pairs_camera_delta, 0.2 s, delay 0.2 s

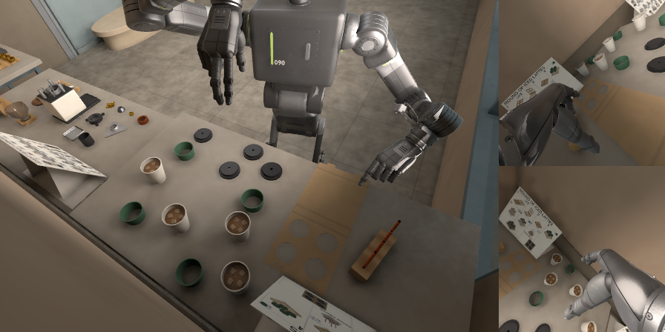R -33 -179 556, 9 62 78, -29 76 -58, 96, tips 15 -12 123, 24 105 124, 6 106 125, -10 40 66, -22 39 60. L 376 32 786, -15 68 72, 84 -29 45, 72, tips 15 12 123, 16 -105 124, 6 -44 74, -10 -40 66, -22 -39 60. Base. Camera 847, -9 -62 -78

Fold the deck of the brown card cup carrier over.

R: position x=+0 y=+0 z=+0 rotation rx=+0.1 ry=+0.0 rz=+0.0 thumb thumb_x=+0 thumb_y=+0 thumb_z=+0 index index_x=-1 index_y=+0 index_z=+0 middle middle_x=+0 middle_y=+0 middle_z=+0 ring ring_x=+0 ring_y=-1 ring_z=+0 little little_x=+1 little_y=+0 little_z=+0 | L: position x=+5 y=+0 z=+5 rotation rx=-0.1 ry=-0.1 rz=-0.4 grip=-1 thumb thumb_x=+0 thumb_y=+0 thumb_z=+0 index index_x=+0 index_y=+0 index_z=+0 middle middle_x=+0 middle_y=+0 middle_z=+0 ring ring_x=+0 ring_y=+0 ring_z=+0 little little_x=+1 little_y=+0 little_z=+1 | base forward=+0 left=+0 turn_left=+0.0
